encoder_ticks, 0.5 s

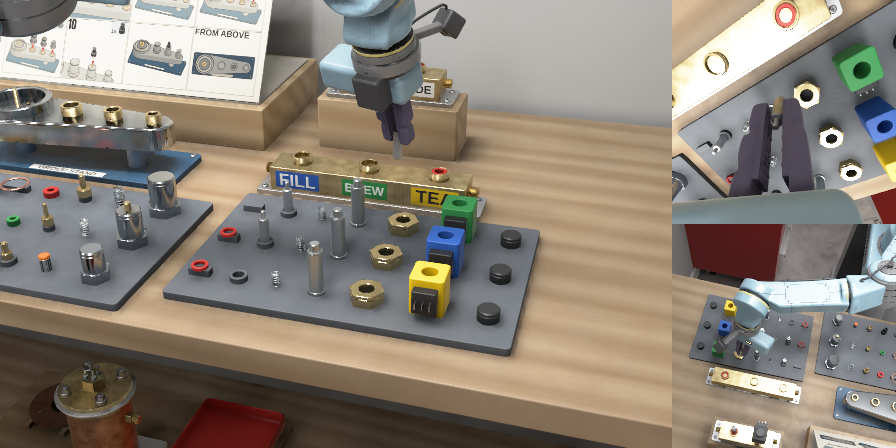R joints 12 75 -78 64 59 91 94, 617 -439 117, 29 -9 -95, -30 -95 0, 9. Torso joints 502. Camera -237 -680 496, 82 31 -49, 34 -94 -3
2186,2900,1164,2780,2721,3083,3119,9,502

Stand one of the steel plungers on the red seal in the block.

2291,2961,1164,2524,2733,3087,3260,7,502
